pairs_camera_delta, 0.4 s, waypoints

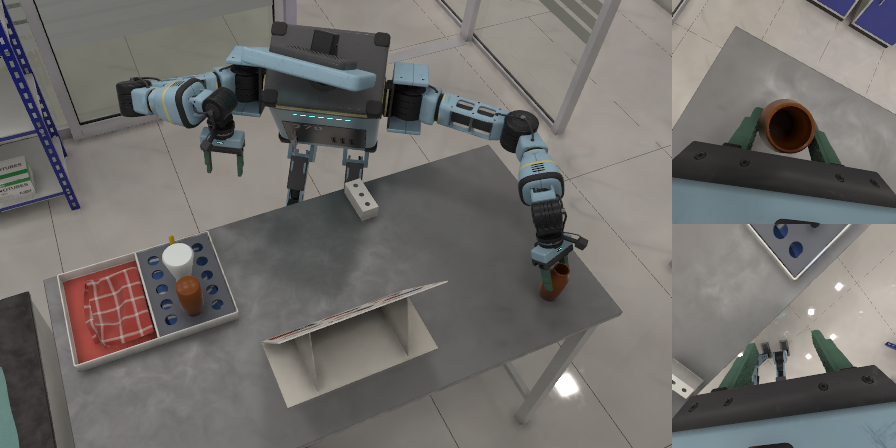R -308 -151 1779, -6 74 67, -99 -12 5, 75. L 599 152 1741, 28 85 45, -78 47 -41, 58. Base. Camera 2361, 4 -62 -79

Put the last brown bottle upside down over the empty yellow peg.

R: position x=-1 y=+0 z=+1 | L: position x=-1 y=+0 z=+0 rotation rx=+0.1 ry=+0.5 rz=+0.2 grip=-10 | base forward=+0 left=+0 turn_left=+0.0
